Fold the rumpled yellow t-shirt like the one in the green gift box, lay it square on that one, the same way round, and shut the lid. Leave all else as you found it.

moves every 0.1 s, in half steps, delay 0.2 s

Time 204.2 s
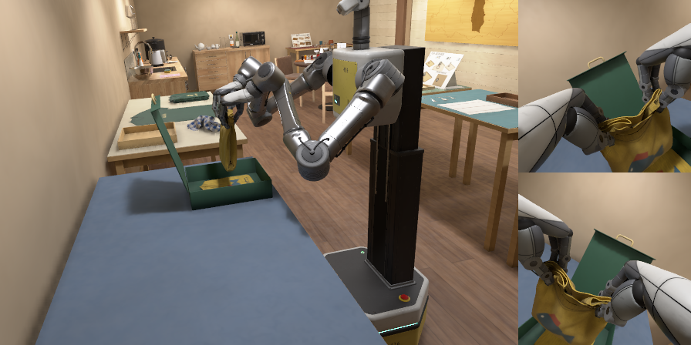C521 R458586637485595471409476466000t516538635i525553635m505555637r489551631e492605725 L465586610473595519596524514002t516464635i525447635m505445637r489448631e536605547

Rt507548473 Lt507451473
Rt507548473 Lt507451473
Rt507548473 Lt507451473
Rt507548473 Lt507451473
Rt507548473 Lt507451473
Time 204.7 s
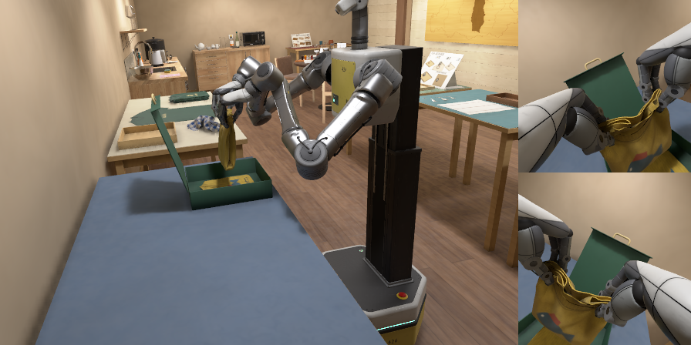C521 R458586638485595471409476466000t516538635i525553635m505555637r489551631e492605726 L465586610473594519596524514002t516464635i525447635m505445637r489448631e535605548

Rt507548473 Lt507451473
Rt507548473 Lt507451473
Rt507548473 Lt507451473
Rt507548473 Lt507451473
Rt507548473 Lt507451473
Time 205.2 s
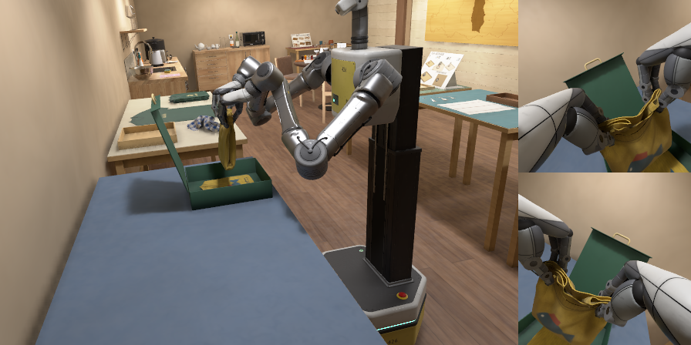C521 R458586638485595471409476466000t516538635i525553635m505555637r489551631e492605726 L465586610473594519596524514002t516464635i525447635m505445637r489448631e535605548

Rt507548473 Lt507451473
Rt507548473 Lt507451473
Rt507548473 Lt507451473
Rt507548473 Lt507451473
Rt507548473 Lt507451473
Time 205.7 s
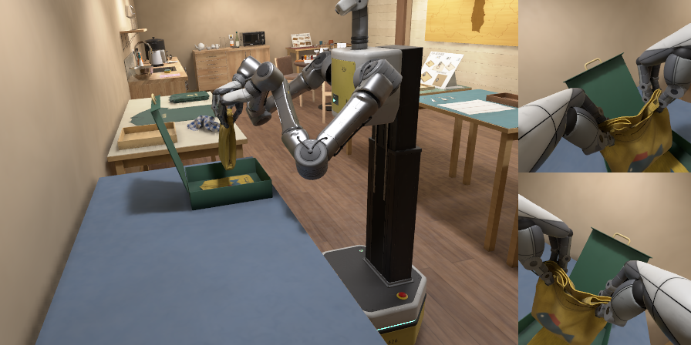C521 R458586638485595471409476466000t516538635i525553636m505555637r489551631e492605726 L465586610473594519596524514002t516464635i525447635m505445637r489448631e535605548

Rt507548473 Lt507451473
Rt507548473 Lt507451473
Rt507548473 Lt507451473
Rt507548473 Lt507451473
Rt507548473 Lt507451473
Rt507548473 Lt507451473
Rt507548473 Lt507451473
Rt507548473 Lt507451473
Rt507548473 Lt507451473
Rt507547473 Lt507451473
Rt507547473 Lt507451473
Rt507547473 Lt507451473
Rt507547473 Lt507451473
Rt507547473 Lt507451473
Rt507547473 Lt507451473
R505498503t507547473 L505500503t507451473
R510500506501500498500t507547473 L510502506501500498500t507451473
R516504508503500495500t507547473 L515504509502500493500t507451473
R521506511504500493500t507547473 L519508512504500491500t507451473
R526508514508502490500t507547473 L524512515506502490500t507451473
R529510516509502487500t507547473e495490505 L529516516507502488500t507451473
R530514513509502485500t507547473e491480521 L529520516509502485500t507451473
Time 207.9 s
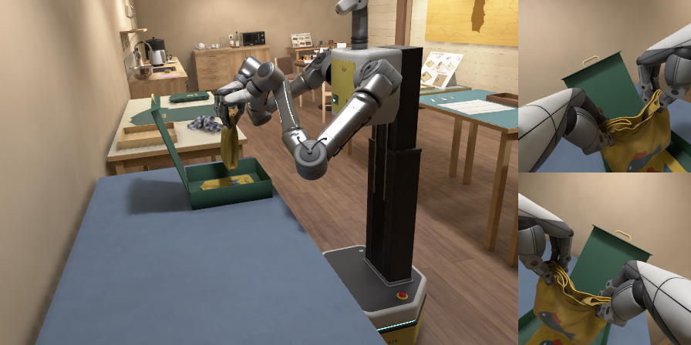C521 R462588641490596475408482466000t516538635i525554636m505555637r489551631e492605726 L469589613479595522597518514002t516464635i525447635m505445637r489448631e535607550

R528518514509502485500t507547473e489472530 L528524514509502485500t507450473e508510498
R526520512507500486500t507547473e489472530 L525526510507502486500t507450473e510496481
R525522508507500486500t507547473e493474529 L524526506505502486500t507450473m500517491e511486470
R524526504505500486500t507547473e495476528 L524528504505502486500t507450473e513484468
R524528504503500489500t507547473e498478532 L523530502503500487500t507450473e515492476
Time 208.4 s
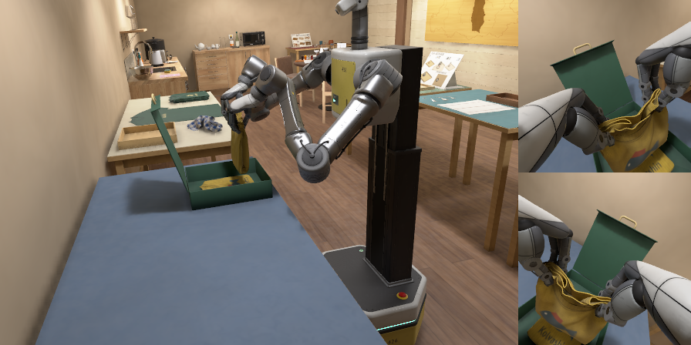C521 R469593644501598481406495466000t516538635i525553636m505555637r489551631e490599733 L475595616490596528599506514002t516464635i525447635m505445636r489448631e538608547

R520532505503500489500t507547473e500478531 L519532503503500489500t507450473i492526486e514506490
R518532506503500489500t507547473e502490524 L516532506503500489500t507450473
R515532502501500489500t507547473e507506513 L516532504503500489500t507450473
R511530501502502491500t507547473 L513530503502502491500t508449473
R509524502502500493500t507547473 L509522502500502494500t508449473
